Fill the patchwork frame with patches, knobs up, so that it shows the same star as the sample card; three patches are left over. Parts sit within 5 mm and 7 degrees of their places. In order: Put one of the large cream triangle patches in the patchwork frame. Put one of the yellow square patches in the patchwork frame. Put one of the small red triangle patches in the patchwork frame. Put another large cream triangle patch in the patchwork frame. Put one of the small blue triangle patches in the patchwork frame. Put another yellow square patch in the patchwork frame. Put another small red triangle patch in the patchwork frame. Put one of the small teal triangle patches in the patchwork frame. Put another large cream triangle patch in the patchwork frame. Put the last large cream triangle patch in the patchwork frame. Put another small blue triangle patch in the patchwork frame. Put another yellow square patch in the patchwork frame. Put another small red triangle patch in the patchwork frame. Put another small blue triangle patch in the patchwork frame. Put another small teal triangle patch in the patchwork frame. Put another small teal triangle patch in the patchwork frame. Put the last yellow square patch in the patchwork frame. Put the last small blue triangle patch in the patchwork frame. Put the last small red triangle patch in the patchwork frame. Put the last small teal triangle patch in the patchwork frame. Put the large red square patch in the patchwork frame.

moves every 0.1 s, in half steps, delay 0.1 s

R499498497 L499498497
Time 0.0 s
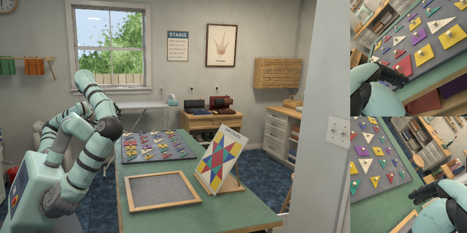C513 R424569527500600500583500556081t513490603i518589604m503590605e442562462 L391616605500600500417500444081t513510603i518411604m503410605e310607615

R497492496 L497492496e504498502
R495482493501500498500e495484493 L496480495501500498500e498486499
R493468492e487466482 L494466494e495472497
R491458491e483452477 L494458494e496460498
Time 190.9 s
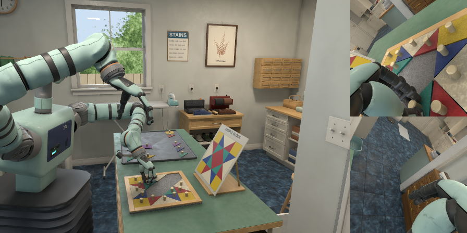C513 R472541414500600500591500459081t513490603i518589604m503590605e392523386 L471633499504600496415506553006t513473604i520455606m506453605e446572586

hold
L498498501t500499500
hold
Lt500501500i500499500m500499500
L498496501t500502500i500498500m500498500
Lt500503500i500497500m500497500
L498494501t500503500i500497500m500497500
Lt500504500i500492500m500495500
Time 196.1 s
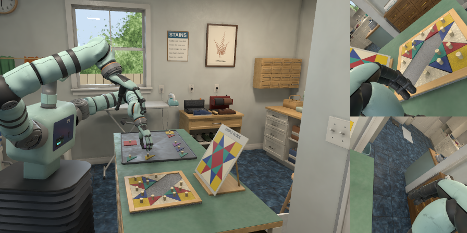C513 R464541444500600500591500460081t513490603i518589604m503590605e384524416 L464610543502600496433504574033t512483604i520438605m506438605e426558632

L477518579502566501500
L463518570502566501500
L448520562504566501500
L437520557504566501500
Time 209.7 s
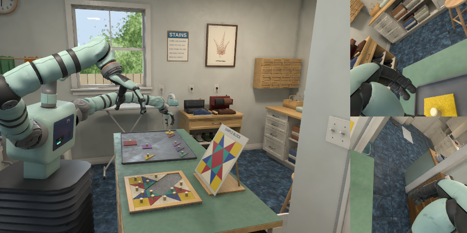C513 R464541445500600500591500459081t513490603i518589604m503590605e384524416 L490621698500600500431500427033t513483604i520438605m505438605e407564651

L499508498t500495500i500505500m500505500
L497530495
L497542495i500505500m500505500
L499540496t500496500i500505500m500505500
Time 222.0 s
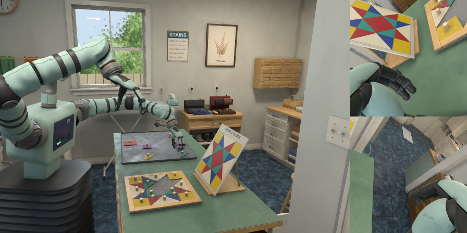C513 R464541444500600500591500459081t513490603i518589604m503590605e384524415 L504620575501600500432501573033t513483604i520438605m505438605e429568631

L505498626500512500500
L505500624502512501500
L505500616502510501500
L502500586502506501500
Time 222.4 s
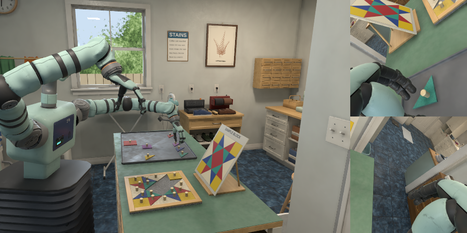C513 R464541445500600500591500459081t513490603i518589604m503590605e384524415 L506620603500600499438501579033t513483604i520438605m505438605e422572639

L501500552502504501500
L499498525
hold
hold
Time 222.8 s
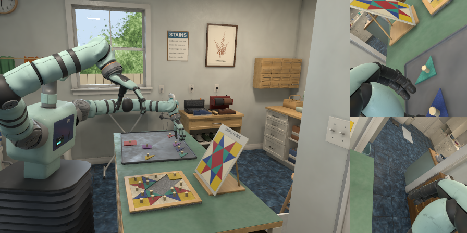C513 R464541445500600500591500459081t513490603i518589604m503590605e384524415 L506621613500600500441500581033t513483604i520438605m505438605e422574639

hold
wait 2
L497496497
L497496495
hold
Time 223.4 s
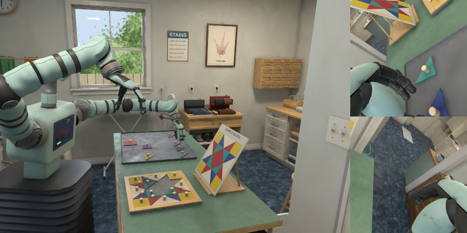C513 R464541445500600500591500459081t513490603i518589604m503590605e384524415 L506620613500600500441500580033t513483604i520438605m505438605e422574639

hold
hold
L498520499t500495500i500504500m500504500
L498544501e506518493
L498546501t500495500i500504500m500504500
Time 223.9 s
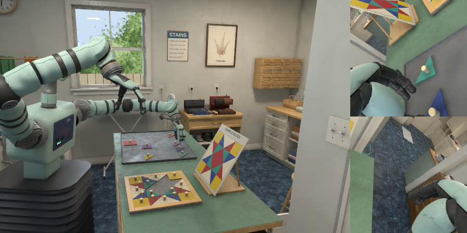C513 R464541445500600500591500459081t513490603i518589604m503590605e384524415 L506622613500600500441500580032t513483604i520438605m505439605e422575639

L498538499t500496500i500504500m500504500
L496528499t500496500i500504500m500504500
L496518499i500504500m500504500
L496506499t500497500i500504500m500504500
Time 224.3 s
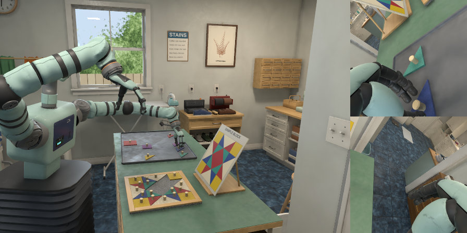C513 R464541445500600500591500459081t513490603i518589604m503590605e384524416 L506631613500600500441500580022t513478604i520443605m505443605e422579638

Lt500497500i500504500m500504500
Lt500496500i500504500m500504500
Lt500496500i500505500m500504500
Lt500496500i500505500m500504500
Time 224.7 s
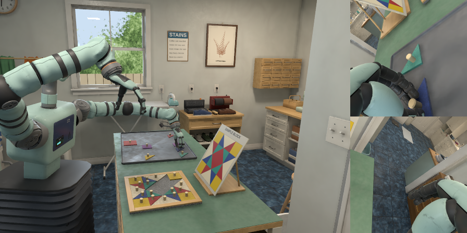C513 R464541445500600500591500459081t513490603i518589604m503590605e384524415 L506633613500600500441500580014t513474604i520447605m505448605e422579638

L498494499t500496500
L498480499t500499500i500500499m500501500
L498462499i500499500
L496446499
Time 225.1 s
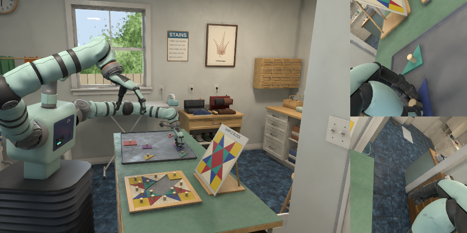C513 R464541445500600500591500459081t513490603i518589604m503590605e384524416 L506632613500600500441500580006t513471605i520452605m505452605e422579638

L496442499t500499499i500501500
L498460499
hold
hold
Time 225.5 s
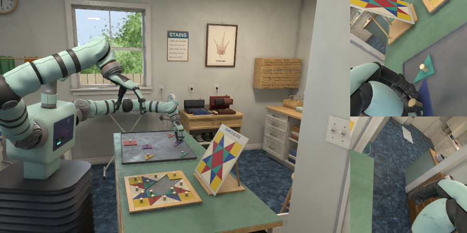C513 R464541445500600500591500459081t513490603i518589604m503590605e384524415 L506622613500600500441500580007t513471604i520451605m505451605e422574639

Lt500499500
L497494495
L495488480
L493484458
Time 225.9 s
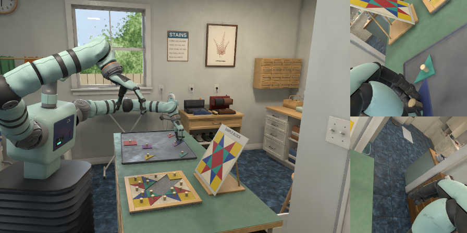C513 R464541445500600500591500459081t513490603i518589604m503590605e384524416 L506622613500600500441500580007t513471604i520451605m505451605e422574639

L493480425499500498500e504486493
L491480395e513482485
L490486378497498497500m500501500e521488477
L490494372
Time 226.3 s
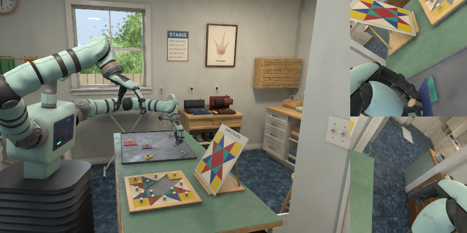C513 R464541445500600500591500459081t513490603i518589604m503590605e384524415 L505618597501600500440501580007t513471604i520451605m505451605e423571638

L489496374497498497500
L487496373
L487496373497500497500
L489496374497498497500m500501499e538492436
